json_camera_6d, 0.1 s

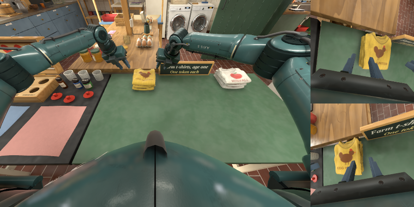R 37 -213 604, -27 19 94, 96 6 26, 39. L -179 -215 606, 26 30 92, 97 -9 -24, 39. Base. Head 0 50. Camera 464, 0 -64 -77
{"right": {"position": [0.037, -0.213, 0.604], "rotation": [0.009, -0.981, 0.196, 0.963, 0.061, 0.262], "gripper": 0.039}, "left": {"position": [-0.179, -0.215, 0.606], "rotation": [-0.009, -0.949, 0.314, 0.966, -0.089, -0.242], "gripper": 0.039}, "base": [0.000, 0.000, 0.000], "head": [-0.001, 0.872]}

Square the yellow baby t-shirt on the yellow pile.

{"right": {"position": [0.046, -0.200, 0.578], "rotation": [0.009, -0.971, 0.239, 0.968, 0.068, 0.241], "gripper": 0.044}, "left": {"position": [-0.187, -0.202, 0.580], "rotation": [-0.011, -0.938, 0.347, 0.971, -0.092, -0.220], "gripper": 0.044}, "base": [0.000, 0.000, 0.000], "head": [0.000, 0.871]}
